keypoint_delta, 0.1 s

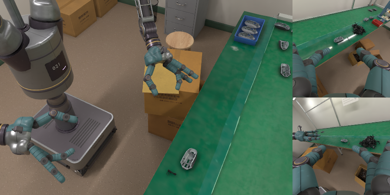R -332 874 534, 96 25 9, 1 33 -94, 105, tips 0 -77 232, 37 164 207, 0 56 234, -37 164 207. L 98 971 896, 28 50 -82, -91 -11 -39, 105, tips 0 77 232, 37 -164 207, 0 -57 234, -37 -164 207. Camera 1254, -1 76 65, 100 2 0

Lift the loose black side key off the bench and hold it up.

R525483486500508482498502523t500511500i500500500m500488500r500500500 L500493454528516512487510508t500490500i500500500m500512500r500500500
